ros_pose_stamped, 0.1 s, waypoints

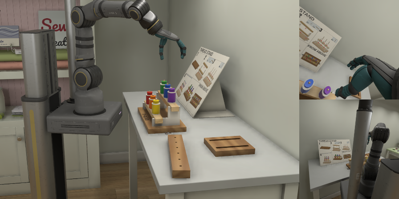R 439 -133 285, 9 13 -99, 100 2 10, 65, tips 12 1 104, 20 78 106, 6 78 106. Base. Camera 508 -1453 465, -11 96 -26, 99 12 0
pose: {position: {x: 0.4387, y: -0.1331, z: 0.2853}, orientation: {x: -0.696, y: -0.713, z: -0.078, w: 0.011}}
gripper: {position: 0.0651}
thumb: {thumb_x: 0.0124, thumb_y: 0.0006, thumb_z: 0.1043}
index: {index_x: 0.0200, index_y: 0.0782, index_z: 0.1057}
middle: {middle_x: 0.0057, middle_y: 0.0783, middle_z: 0.1055}
base: {forward: 0.0000, left: 0.0000, turn_left: 0.000}

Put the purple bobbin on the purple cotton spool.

pose: {position: {x: 0.4391, y: -0.1335, z: 0.2918}, orientation: {x: -0.697, y: -0.713, z: -0.073, w: 0.017}}
gripper: {position: 0.0657}
thumb: {thumb_x: 0.0125, thumb_y: 0.0000, thumb_z: 0.1050}
index: {index_x: 0.0199, index_y: 0.0785, index_z: 0.1057}
middle: {middle_x: 0.0057, middle_y: 0.0786, middle_z: 0.1055}
base: {forward: -0.0003, left: 0.0009, turn_left: 0.000}
